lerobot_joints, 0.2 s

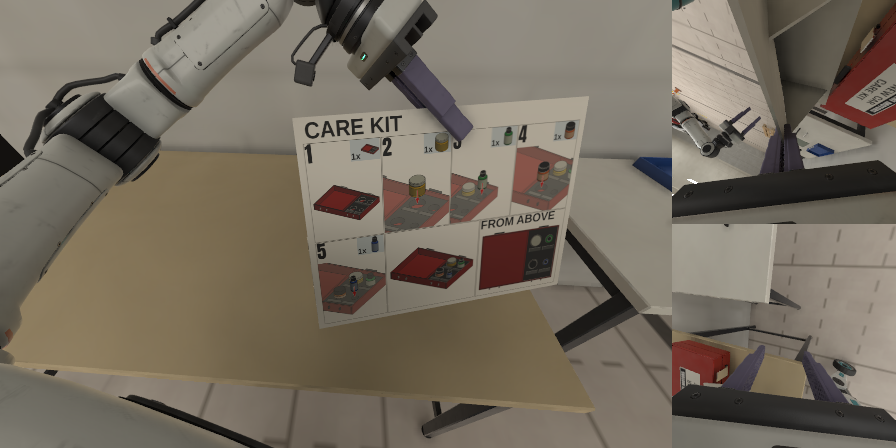R joints 95 93 -75 111 95 -91 -84, 402 -466 215, 30 6 -95, -93 -20 -30, 70. L joints 91 26 -59 81 113 -76 8, 508 -42 363, 1 -79 -61, 78 40 -49, 3. Torso joints 383. Base. Head 16 45. Camera 149 23 505, 68 20 -70, 28 -96 0
{"right_j1.pos": 94.6, "right_j2.pos": 93.3, "right_j3.pos": -74.6, "right_j4.pos": 110.6, "right_j5.pos": 94.9, "right_j6.pos": -91.4, "right_j7.pos": -83.8, "right_grip.pos": 54, "left_j1.pos": 90.7, "left_j2.pos": 25.6, "left_j3.pos": -59.3, "left_j4.pos": 80.8, "left_j5.pos": 113.0, "left_j6.pos": -75.9, "left_j7.pos": 7.9, "left_grip.pos": 2, "t1.pos": 382.6, "forward.pos": 0.0, "left.pos": 0.0, "turn_left.pos": 0.0, "pan.pos": 16.4, "tilt.pos": 44.6}

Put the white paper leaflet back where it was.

{"right_j1.pos": 94.7, "right_j2.pos": 93.3, "right_j3.pos": -74.5, "right_j4.pos": 110.6, "right_j5.pos": 95.0, "right_j6.pos": -91.4, "right_j7.pos": -83.8, "right_grip.pos": 54, "left_j1.pos": 90.1, "left_j2.pos": 17.3, "left_j3.pos": -59.2, "left_j4.pos": 73.1, "left_j5.pos": 114.6, "left_j6.pos": -79.2, "left_j7.pos": -0.2, "left_grip.pos": 0, "t1.pos": 382.6, "forward.pos": -0.1, "left.pos": 0.0, "turn_left.pos": 0.0, "pan.pos": 16.3, "tilt.pos": 44.6}
